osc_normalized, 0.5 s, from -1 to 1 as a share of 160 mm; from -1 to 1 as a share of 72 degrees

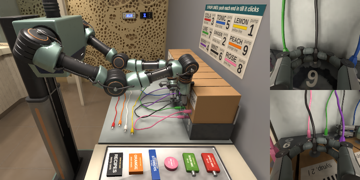R 657 -82 137, 3 26 -96, -2 96 26, 8, tips 0 -14 130, 12 11 132, -12 11 131. L 655 87 34, 8 -18 -98, 3 98 -18, 8, tips 0 14 130, 12 -11 131, -12 -11 131. Base. Camera 449 -789 592, -4 88 -47, 100 3 -3

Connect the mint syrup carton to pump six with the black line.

[0.088, 0.000, 0.008, -0.002, -0.022, -0.007, 1.00, 0.000, 0.000, 0.000, 0.000, 0.000, 0.000, 0.000, 0.000, 0.000, 0.086, 0.004, 0.010, 0.002, -0.020, 0.002, 1.00, 0.000, 0.000, 0.000, 0.000, 0.007, -0.007, 0.000, -0.006, 0.007, -0.003, 0.000, 0.000]
